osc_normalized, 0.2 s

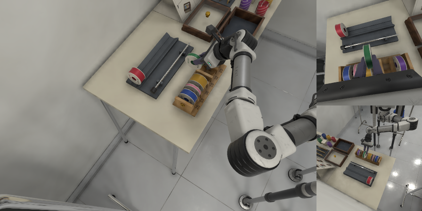R 693 -93 162, 60 -9 -79, -15 -99 0, 17. Camera 574 469 894, 22 -38 -90, -91 -42 -5

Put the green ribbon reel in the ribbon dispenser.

[-0.185, -0.046, -0.081, -0.001, 0.015, -0.001, 0.99]
